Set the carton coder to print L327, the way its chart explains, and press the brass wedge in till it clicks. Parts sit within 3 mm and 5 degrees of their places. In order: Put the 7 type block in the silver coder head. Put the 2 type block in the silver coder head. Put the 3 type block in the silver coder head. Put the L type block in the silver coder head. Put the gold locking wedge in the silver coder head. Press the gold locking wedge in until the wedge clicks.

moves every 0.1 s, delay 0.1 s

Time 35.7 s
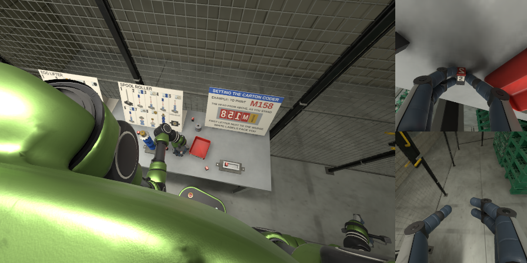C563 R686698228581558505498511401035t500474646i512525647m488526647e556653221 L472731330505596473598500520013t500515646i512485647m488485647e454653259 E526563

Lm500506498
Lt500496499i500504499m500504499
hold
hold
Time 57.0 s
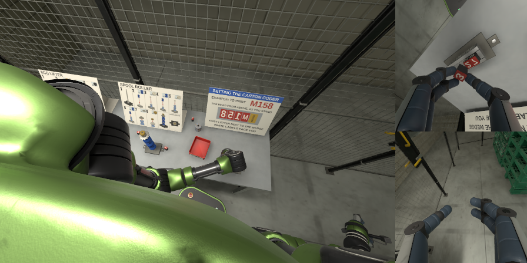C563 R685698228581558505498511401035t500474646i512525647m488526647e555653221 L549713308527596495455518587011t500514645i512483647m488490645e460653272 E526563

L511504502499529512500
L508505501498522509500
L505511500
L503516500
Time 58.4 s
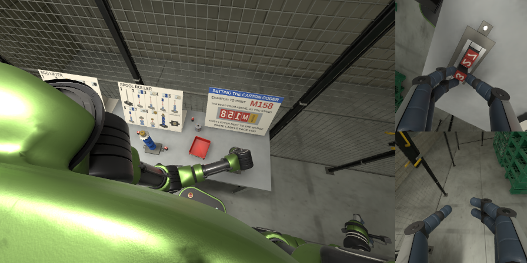C563 R685698228581558505498511401035t500474646i512525647m488526647e555653221 L553719309512599488479515597011t500515645i512483647m488490645e467652274 E526563

L495505500
L496505500
L497506500
L497506500
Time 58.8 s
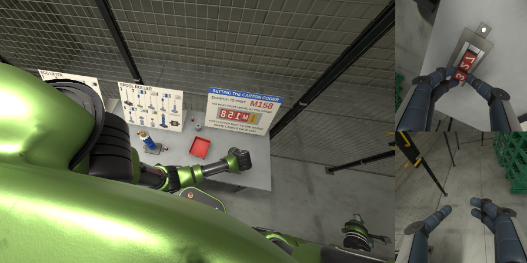C563 R685698228581558505498511401035t500474646i512525647m488526647e555653221 L552721309511599489479513597011t500515645i512484647m488490645e467652274 E526563

L497506500
L497506499
L498506499
hold
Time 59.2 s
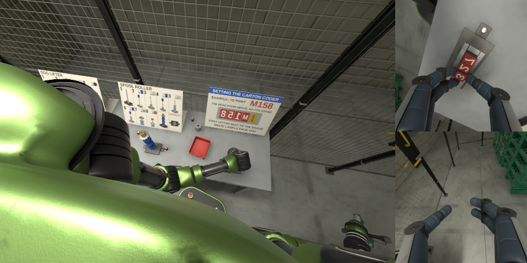C563 R685698228581558505498511401035t500474646i512525647m488526647e555653221 L551723309512599489479513597011t500515645i512484647m488490645e466652274 E526563

hold
hold
hold
L499499500
hold
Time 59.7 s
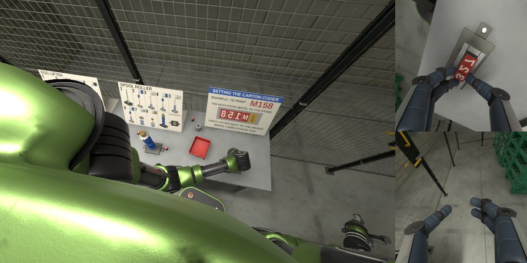C563 R685698228581558505498511401035t500474646i512525647m488526647e555653221 L552723309511599489479513597011t500515645i512484647m488490645e467652274 E526563

hold
hold
L498500499t500498499i500504499
L498501499t500499500i500501500
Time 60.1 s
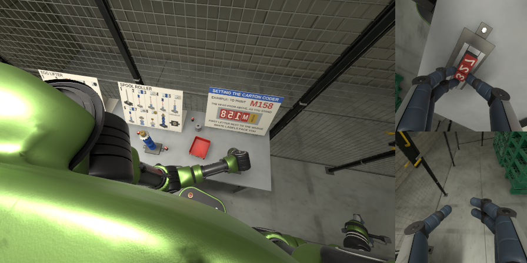C563 R685698228581558505498511401035t500474646i512525647m488526647e555653221 L552723309511599489479513597011t500515645i512484647m488490645e467652274 E526563

L498500499t500501500i500499500m500499500
L498499499t500503500i500498500m500497500
L498495499t500504500i500497499m500495500
L498489499t500508500i500494499m500492500
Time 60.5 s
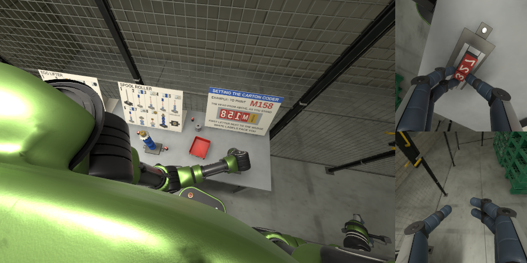C563 R685698228581558505498511401035t500474646i512525647m488526647e555653221 L551723309511599489479513597014t500516645i512481647m488488645e467652274 E526563

L498482499500496499500t500510500i500493500m500489501
L496477496500489497500t500507500i500495500m500491501
L491475489500479493500m500493501
L485476479500469490500
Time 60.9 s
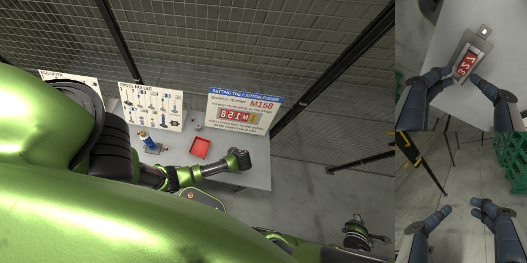C563 R685698228581558505498511401035t500474646i512525647m488526647e555653221 L551718308514599490474513596032t500526645i512475647m488478646e466653273 E526563

L480481471498462487500
L477486465496459486500
L475492463492458486500
L474495462489458486500
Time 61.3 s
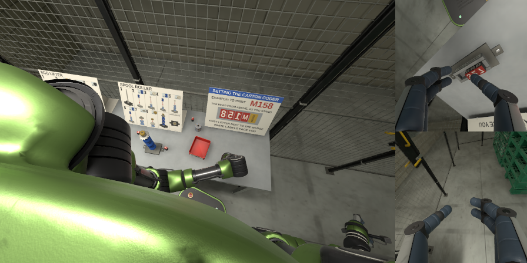C563 R685698228581558505498511401035t500474646i512525647m488526647e555653221 L545712299532595497439523576034t500526645i512475646m488475646e454653270 E526563

L473498461485458487500
L472499461483459488500
L468500466480460490500
L464500473479460491500
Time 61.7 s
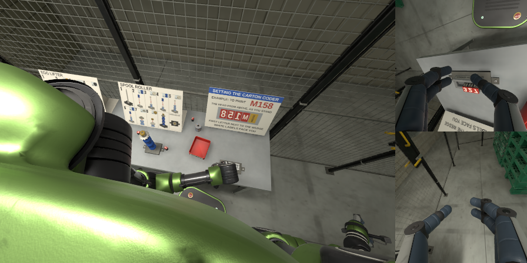C563 R685698228581558505498511401035t500474646i512525647m488526647e555653221 L539711288544590499419540543034t500526645i512475646m488475646e445653269 E526563

L461500489480459494500
L460500505482458496500
L464500522484457499500
L468500532486456501500
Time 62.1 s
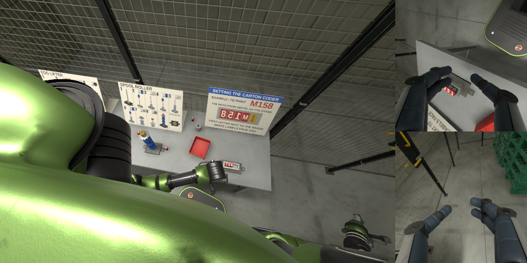C563 R686698228581558505498511401035t500474646i512525647m488526647e556653221 L528711285550587502413550497034t500526645i512475646m488475646e433651265 E526563

L473499538487456502500
L476500541488456503500
L479500542489456502500
L481500544490455502500
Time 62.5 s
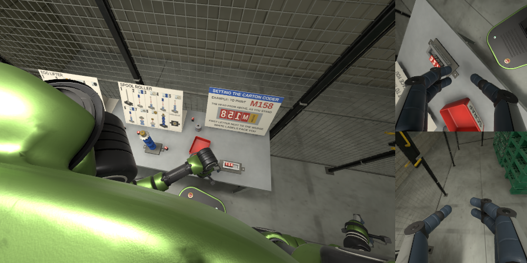C563 R686698228581558505498511401035t500474646i512525647m488526647e556653221 L519711297545589512425545451034t500526645i512475646m488475646e431650259 E526563

L482500544491455501500
L482500545492455500500
L483500545493455499500
L484500546493455499500
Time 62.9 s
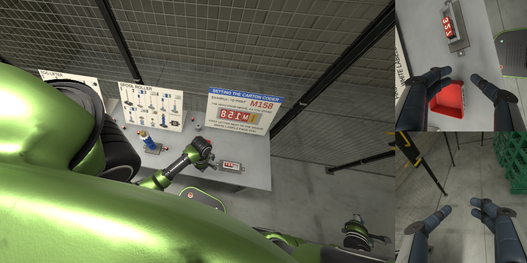C563 R686698228581558505498511401035t500474646i512525647m488526647e556653221 L514712311536591522456537418034t500526645i512475646m488475646e437651256 E526563

L485499546494454498500
L486499546494454497500
L486499546495454496500
L486500546496455495500
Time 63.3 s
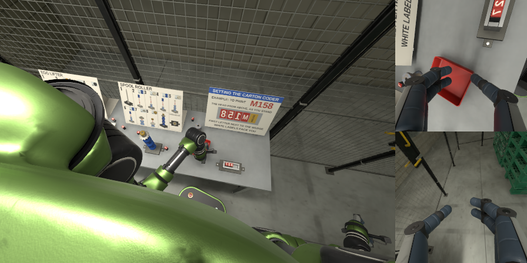C563 R686698228581558505498511401035t500474646i512525647m488526647e556653221 L510712325525592530500531405034t500526645i512475646m488475646e443652256 E526563

L486500546497455494500
L487500546498455493500
L487500546499455492500
L486500546499455491500
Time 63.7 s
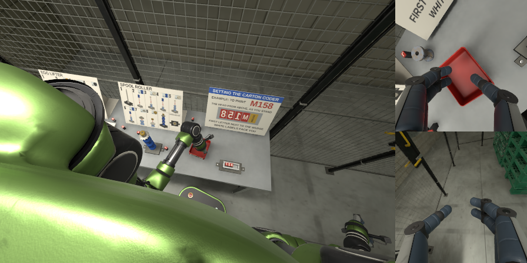C563 R686698228581558505498511401035t500474646i512525647m488526647e556653221 L505712340514592536546526415034t500526645i512475646m488475646e447653258 E526563

L486499546500455491500
L486499546500454491500
L487499546500454492500
L487499547499455492500
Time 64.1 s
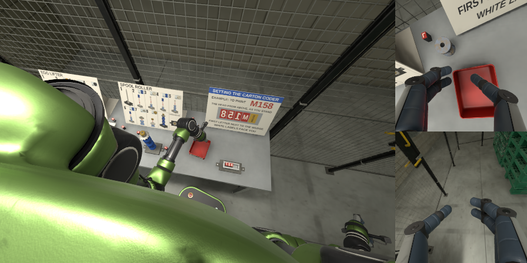C563 R686698228581558505498511401035t500474646i512525647m488526647e556653221 L501712354504592540582520447034t500526645i512475646m488475646e450653262 E526563

L487499547497455493500
L488499547496455494500
L488500546495455496500
L488499546494455498500
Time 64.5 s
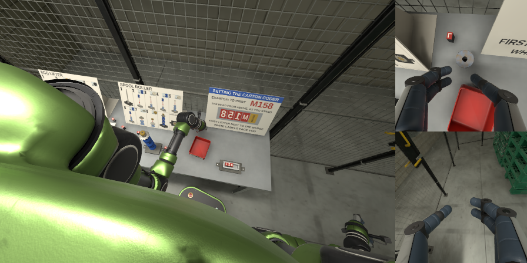C563 R686698228581558505498511401035t500474646i512525647m488526647e556653221 L497712369492593535599512490034t500526645i512475646m488475646e453653269 E526563

L488499546493455500500
L489499546493454501500
L489501545493454503500
L490503544494455504500
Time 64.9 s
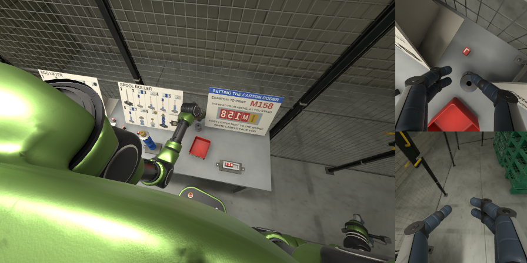C563 R685698228581558505498511401035t500474646i512525647m488526647e556653221 L493712384477596518590514542034t500526645i512475646m488475646e460652286 E526563

L490507539494459506500
L492509534495464506500
L494511524496472506500
L496512516498479505500
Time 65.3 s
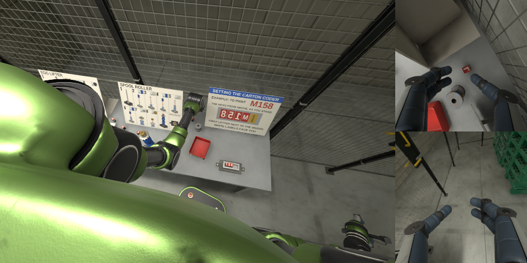C563 R685698228581558505498511401035t500474646i512525647m488526647e555653221 L490715395467594500565523572034t500526645i512475646m488475646e466647302 E526563

L497517508499487503500
L498521503
L499519501
L499512500
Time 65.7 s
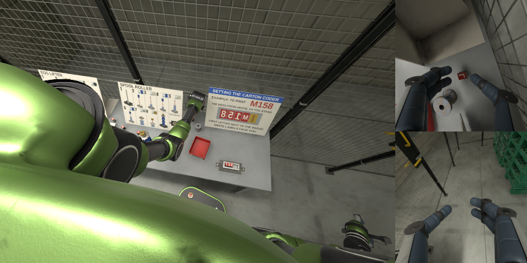C563 R685698228581558505498511401035t500474646i512525647m488526647e555653221 L490720397465593495556525579034t500526645i512475646m488475646e468645307 E526563

hold
hold
hold
hold
hold
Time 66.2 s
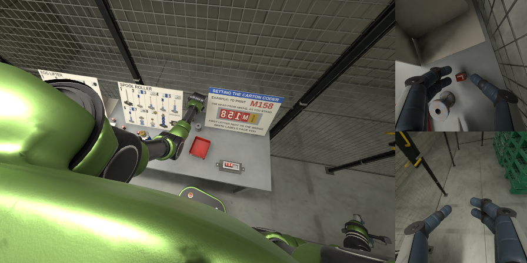C563 R685698228581558505498511401035t500474646i512525647m488526647e555653221 L490722397465593495556525579034t500526645i512475646m488475646e469644308 E526563

L498504497
L498509495500499500500t500497500i500504500m500503500
L498516495i500502500m500501500
L498518496i500503500m500502500
L499515498t500498500
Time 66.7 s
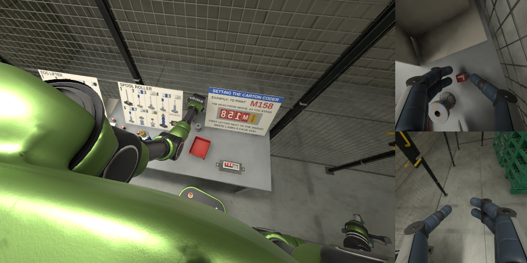C563 R685698228581558505498511401035t500474646i512525647m488526647e555653221 L489725396465593495555525579030t500524645i512477646m488477646e469644308 E526563

Lt500495499i500504499m500504499
Lt500499500i500501500m500501500
Lt500497499i500503499m500502499
Lt500495501i500506501m500505501
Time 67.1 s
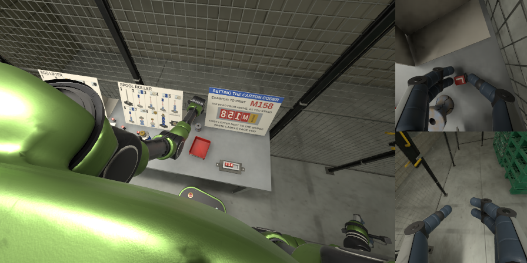C563 R685698228581558505498511401035t500474646i512525647m488526647e555653221 L489728396464593495555525579024t500520645i512479646m488479646e469644308 E526563

Lt500498501i500501501m500501501
Lt500498500i500502500m500502500
Lt500497500i500503500m500503500
Lt500495500i500505500m500505500
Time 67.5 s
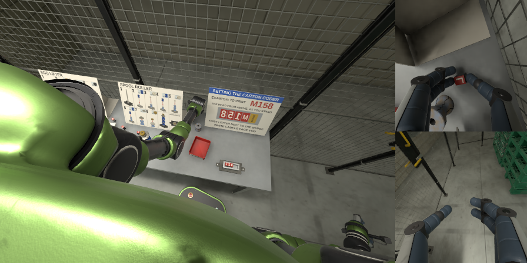C563 R685698228581558505498511401035t500474646i512525647m488526647e555653221 L489728396465593495555525579018t500517645i512482647m488481646e469644309 E526563

Li500505500
Lt500499500i500501500m500501500
Lt500497498i500501499m500503498
Lt500495498i500502499m500505498
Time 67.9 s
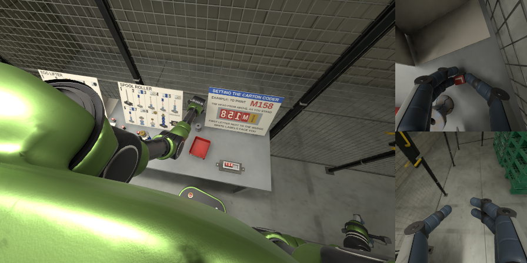C563 R685698228581558505498511401035t500474646i512525647m488526647e555653221 L489728396465593495555525580014t500515646i512487647m488482647e469644309 E526563

Lt500494498i500503499m500506498
Li500503499
hold
Lm500507498
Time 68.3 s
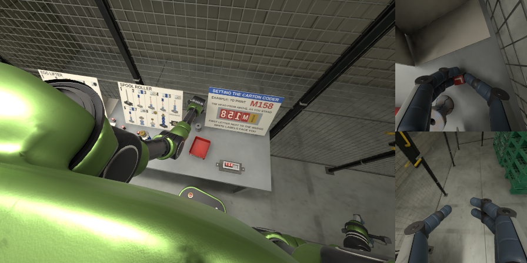C563 R685698228581558505498511401035t500474646i512525647m488526647e555653221 L489728396465593495555525579010t500514645i512490645m488482647e469644308 E526563

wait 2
L499494499
L499488499
L499482499
L499478499
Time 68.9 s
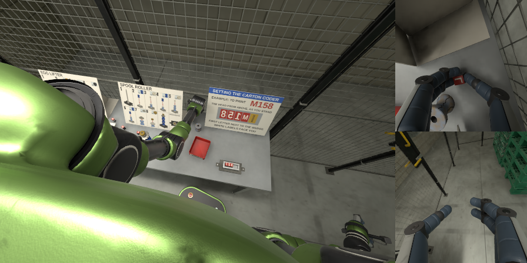C563 R685698228581558505498511401035t500474646i512525647m488526647e555653221 L489727396465593495555525580010t500514645i512490645m488482647e469644308 E526563

L499473496499503499500
L500469492499508498500
L500468480497518495500
L501472467495528492500
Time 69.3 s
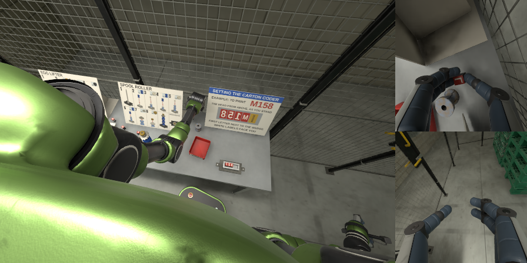C563 R685698228581558505498511401035t500474646i512525647m488526647e555653221 L489719395466594496559525577010t500514645i512490645m488482647e468645305 E526563

L502480454494536490500
L504488447494541489500
L508494443494543488500
L512497443494544489500
